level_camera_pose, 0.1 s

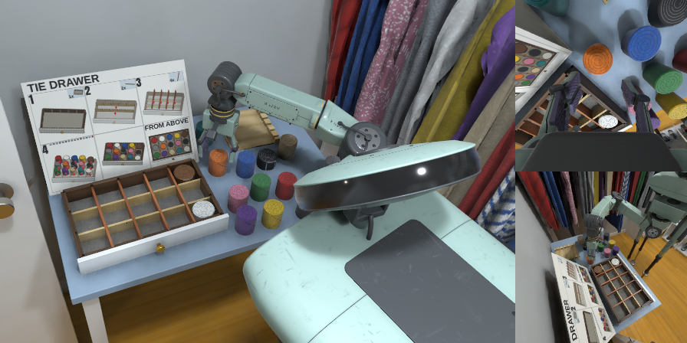R 5 950 979, -1 100 0, 95 1 -30, 68. Base. Camera 1056, 9 72 69, 99 -12 0
R501738495499600500595501470068 B500500500

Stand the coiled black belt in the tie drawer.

R514738501500600501593500465068
